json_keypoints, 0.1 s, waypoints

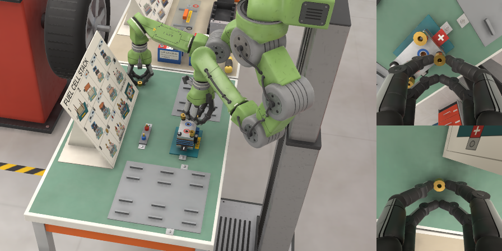R 510 -242 14, 0 1 -100, 97 26 1, 15, tips 18 -15 147, 18 16 147, -18 5 143, -18 -7 143. L 235 33 94, 0 0 -100, -67 -74 1, 14, tips 18 15 147, 18 -15 146, -18 -5 143, -18 6 143. Base. Camera 117 1385 1296, 8 -73 -67, -99 -16 5
{"right": {"points": [509.7, -242.9, 133.5, 493.5, -246.6, 13.4, 526.9, -237.6, 13.6], "thumb": [18.5, -14.8, 146.7], "index": [18.4, 15.8, 146.8], "middle": [-18.4, 5.4, 143.2], "ring": [-18.4, -7.2, 143.1]}, "left": {"points": [235.9, 33.4, 214.1, 223.9, 20.3, 94.2, 247.0, 45.6, 94.0], "thumb": [18.5, 15.4, 146.5], "index": [18.4, -14.9, 146.2], "middle": [-18.4, -5.3, 143.0], "ring": [-18.4, 6.3, 142.9]}, "base": [0.0, 0.0, 0.000]}

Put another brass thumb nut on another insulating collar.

{"right": {"points": [511.3, -242.9, 133.2, 500.6, -244.8, 13.2, 520.5, -239.4, 13.2], "thumb": [18.5, -3.9, 142.6], "index": [18.4, 0.9, 140.8], "middle": [-18.4, 1.7, 141.2], "ring": [-18.4, -2.6, 141.3]}, "left": {"points": [233.8, 29.8, 213.9, 224.2, 14.2, 94.0, 242.4, 44.4, 93.8], "thumb": [18.5, 16.6, 146.6], "index": [18.4, -16.1, 146.3], "middle": [-18.4, -6.5, 143.2], "ring": [-18.4, 7.4, 143.1]}, "base": [0.4, 0.0, 0.000]}
